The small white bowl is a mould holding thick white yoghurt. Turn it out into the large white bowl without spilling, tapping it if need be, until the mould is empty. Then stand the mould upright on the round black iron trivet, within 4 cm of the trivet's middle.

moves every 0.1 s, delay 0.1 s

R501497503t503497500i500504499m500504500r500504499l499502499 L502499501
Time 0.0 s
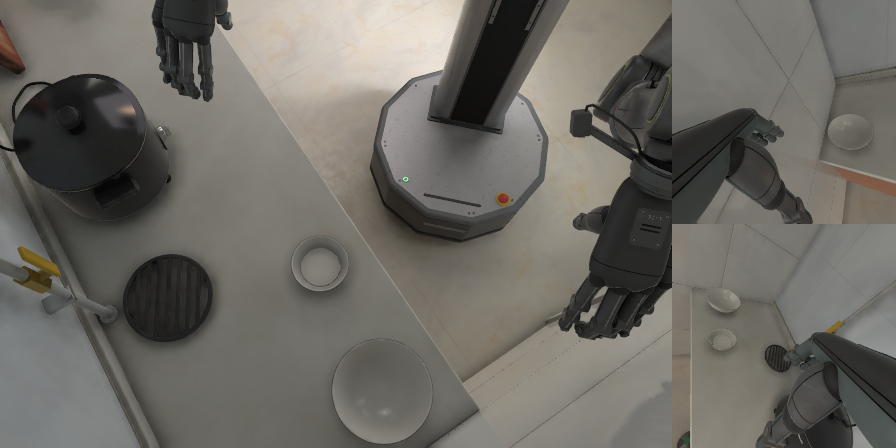C571 R455689386500600500477500403114t518487647i525624648m505625649r485625645l467623622e441591483 L580672291500600500523500597114t518513647i525376648m505376649r485375645l467377622e620681360

Rt500498499i501506498m500513497r499513496l499503498
Rm500513497
Ri501506498m500510498r499509497
Ri501507497m500506499 L501499501
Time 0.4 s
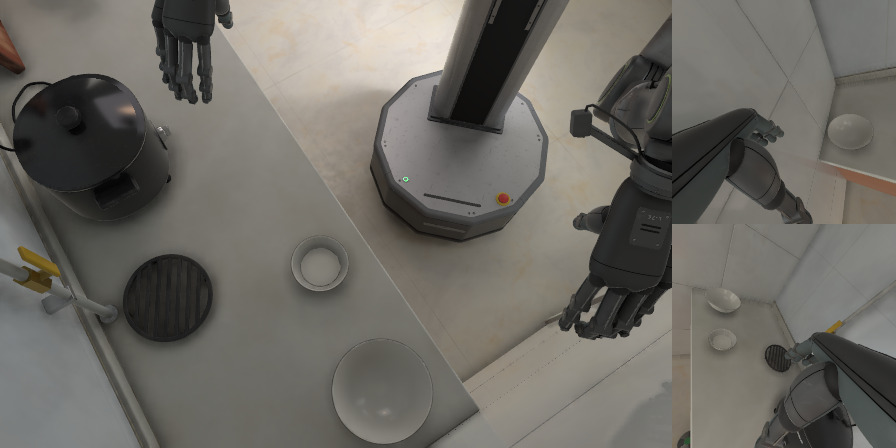C571 R455689386500600500477500403114t518486646i526630646m505638647r484638641l466623622e441591483 L580672291500600500523500597114t518513647i525376648m505376649r485375645l467377622e620681360

Rm500505499
Ri501505497
Rt500501501i500506497m500502500
hold
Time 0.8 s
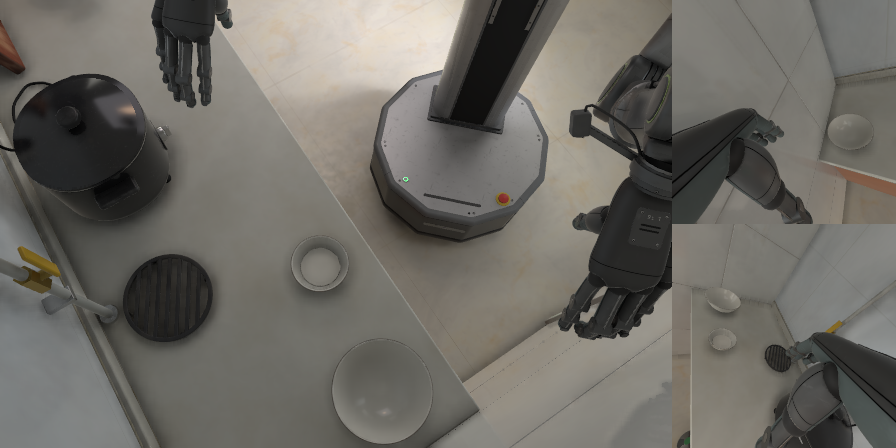C571 R455689386500600500477500403114t518485646i527635644m505643646r484639641l466623622e441591483 L580672291500600500523500597114t518513647i525376648m505376649r485375645l467377622e620681360

Rt500500501
Rt500499500i501505497
hold
hold
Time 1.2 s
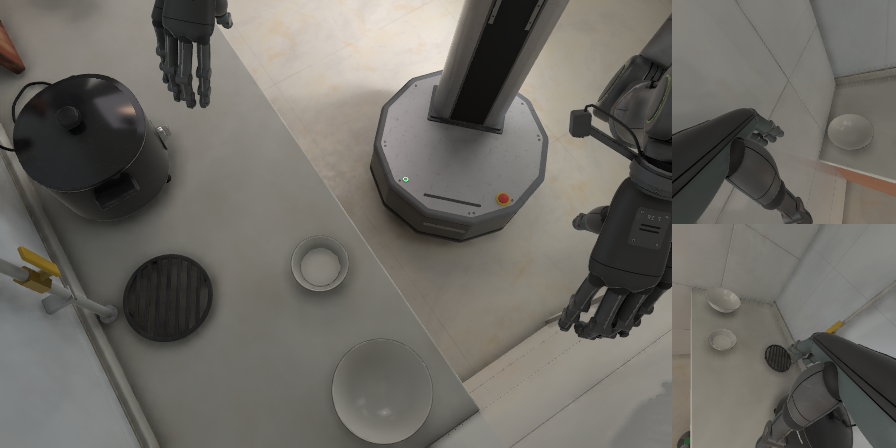C571 R455689386500600500477500403114t518486646i527640641m505644646r484639641l466623622e441591483 L580672291500600500523500597114t518513647i525376648m505376649r485375645l467377622e620681360

Ri500504498
hold
R496497501498502500500i500503498
R489497496495504500500
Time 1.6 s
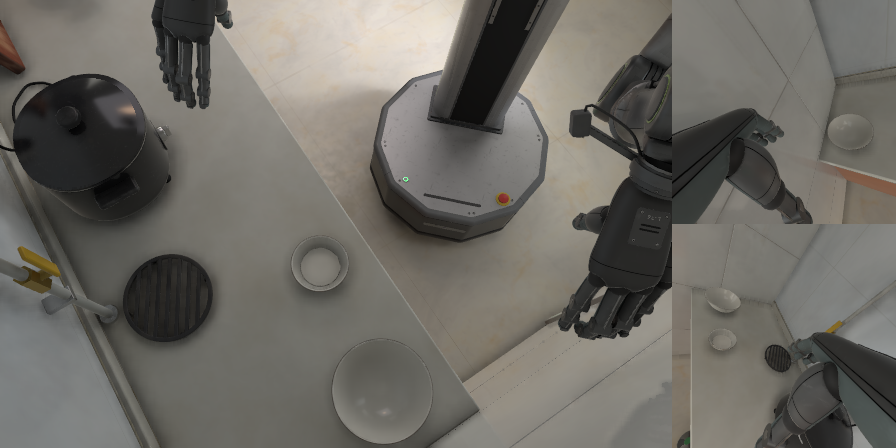C571 R455689386500600500477500403114t518485646i527644639m505643646r484639641l466623622e441591483 L580672291500600500523500597114t518513647i525376648m505376649r485375645l467377622e620681360

R482499491492507499500
R480502488490509498500
R479505487490510498500
R481508486490510498500
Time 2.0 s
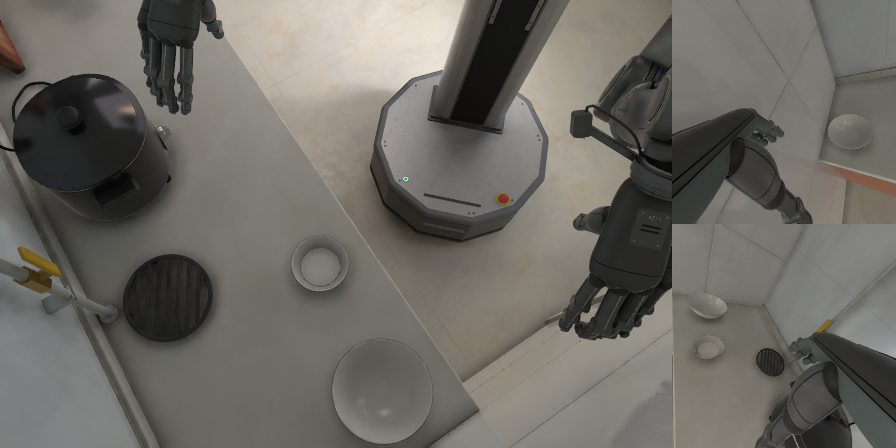C571 R448690381502599490468491406114t518485646i527644639m505643646r484639641l466623622e440604489 L580672291500600500523500597114t518513647i525376648m505376649r485375645l467377622e620681360

R486512484491510497500
R490517481491510495500
R493520479492510495500
R497525477492509494500
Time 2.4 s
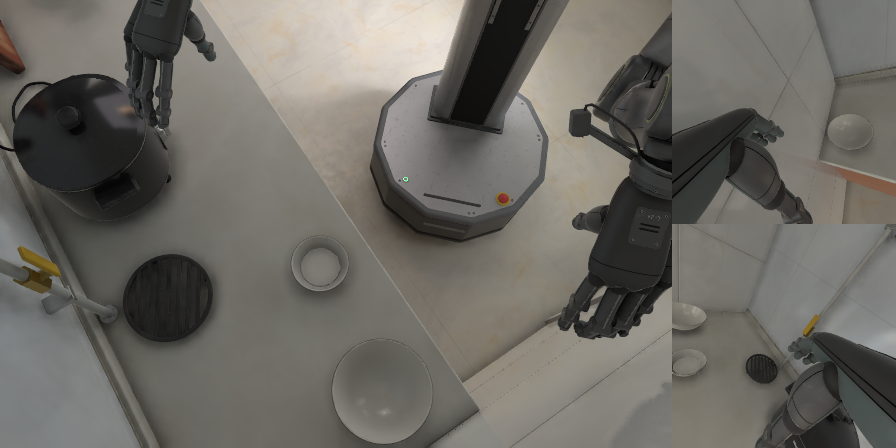C571 R443696375505598480456484411114t518485646i527644639m505643646r484639641l466623622e440631493 L580672291500600500523500597114t518513647i525376648m505376649r485375645l467377622e620681360

R503529474493509493500
R509533472494508492500
R516536468495507491500
R524539464496506490500
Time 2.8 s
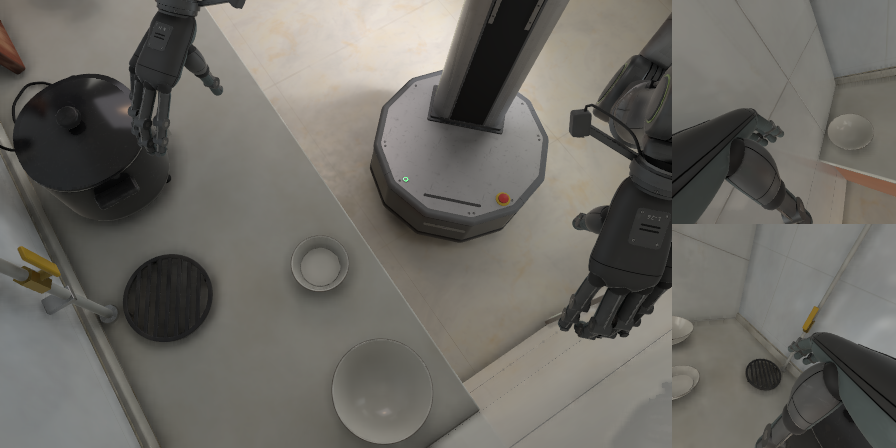C571 R445706365511595472447482417114t518485646i527644639m505643646r484639641l466624622e447661488 L580671291500600500523500597114t518513647i525376648m505376649r485375645l467377622e620681360

R531541462497505489500 L502499501
R536540461498504489500
R540538462499502490500
R542536463499501490500
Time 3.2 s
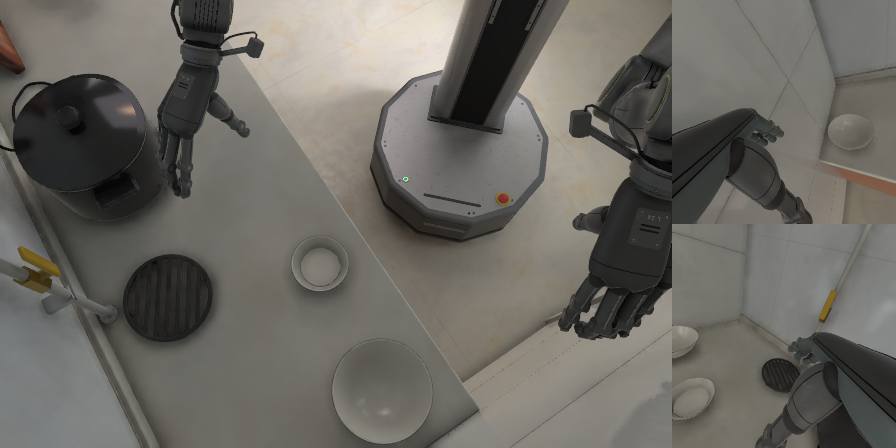C571 R456720351522592469441488420114t518485646i527644639m505643646r484639641l466624622e461687475 L580672291500600500523500597114t518513647i525376648m505376649r485375645l467377622e620681360

R545535464500500491500
R546534465500500491500
R548534466500499492500
R549534468500498492500
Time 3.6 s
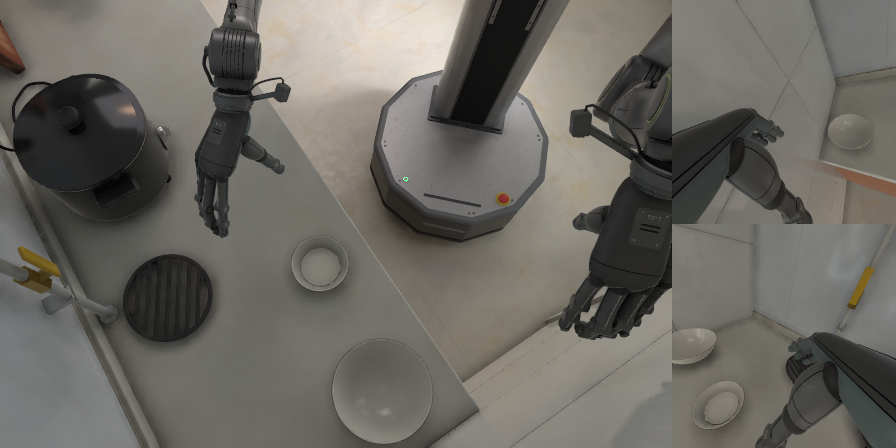C571 R471732339532589469440494420114t518485646i527644639m505643646r484639640l466624622e477703461 L580671291500600500523500597114t518513647i525376648m505376649r485375645l467377622e620681360

R550535470500498493500
R548537473501498494500
R541535479501498496500
R531532486
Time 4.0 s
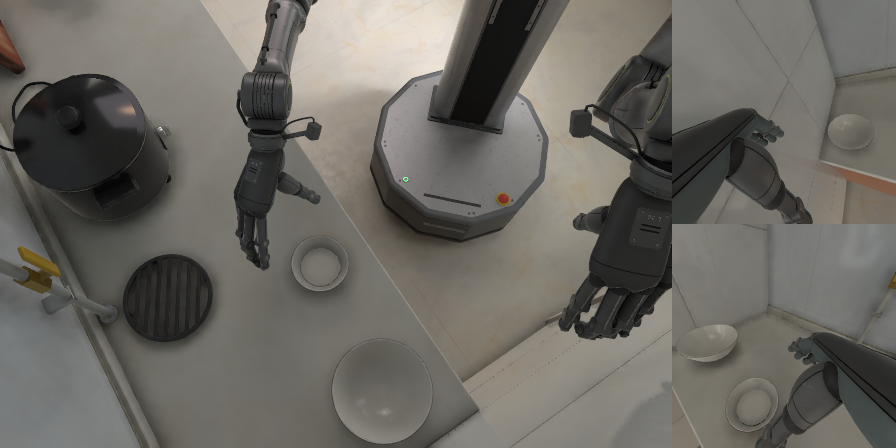C571 R487745329540587471442499419114t518485646i527644639m505643646r484639641l466624622e493713451 L580672291500600500523500597114t518513647i525376648m505376649r485375645l467377622e620681361

R519521493500499499500
R509511497
hold
hold
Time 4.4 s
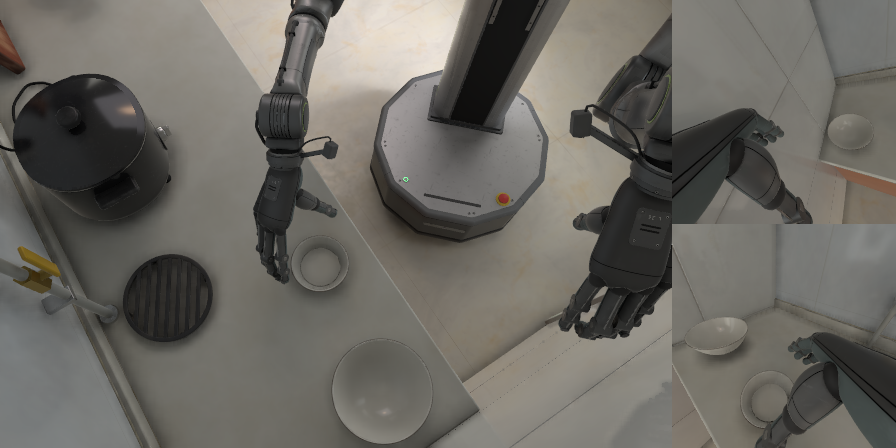C571 R491751327541587471443500418114t518485646i527644639m505643646r484639641l466624622e499715449 L580671291500600500523500597114t518513647i525376648m505376649r485375645l467377622e619681361

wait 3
R502498501
R502497502
R502497502
hold
